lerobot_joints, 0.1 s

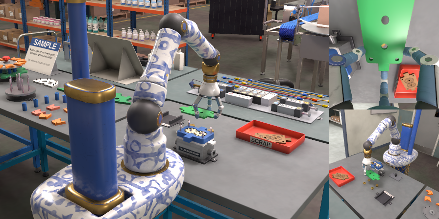R joints -18 37 -13 90 10 54 31, 568 79 113, 0 0 -100, 87 -49 0, 76, tips 0 -52 146, 43 27 147, -31 18 146. Torso joints 579. Base. Camera -877 -813 784, 73 57 -36, 62 -79 1
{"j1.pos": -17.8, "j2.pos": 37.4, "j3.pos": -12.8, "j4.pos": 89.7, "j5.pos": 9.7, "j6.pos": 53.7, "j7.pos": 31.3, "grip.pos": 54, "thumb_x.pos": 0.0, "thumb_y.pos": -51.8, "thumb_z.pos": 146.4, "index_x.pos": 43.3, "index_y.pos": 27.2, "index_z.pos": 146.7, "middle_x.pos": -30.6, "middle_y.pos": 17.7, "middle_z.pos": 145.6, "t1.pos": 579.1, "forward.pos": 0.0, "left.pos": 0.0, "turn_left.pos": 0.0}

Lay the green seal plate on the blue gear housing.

{"j1.pos": -17.5, "j2.pos": 33.1, "j3.pos": -13.3, "j4.pos": 93.8, "j5.pos": 9.0, "j6.pos": 54.1, "j7.pos": 30.5, "grip.pos": 43, "thumb_x.pos": 0.0, "thumb_y.pos": -33.8, "thumb_z.pos": 143.9, "index_x.pos": 22.2, "index_y.pos": 9.3, "index_z.pos": 141.7, "middle_x.pos": -13.8, "middle_y.pos": 8.7, "middle_z.pos": 139.8, "t1.pos": 579.2, "forward.pos": -0.1, "left.pos": 0.1, "turn_left.pos": 0.0}
